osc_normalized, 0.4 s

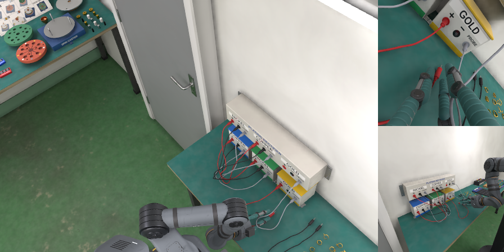R 95 -434 839, -4 -88 -47, -3 -47 88, 25. Base. Camera -430 100 2564, 53 -27 -80, -60 -79 -14

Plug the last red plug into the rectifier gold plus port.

[-0.037, -0.078, -0.085, 0.005, -0.005, 0.103, 0.62, 0.000, 0.000, 0.000]
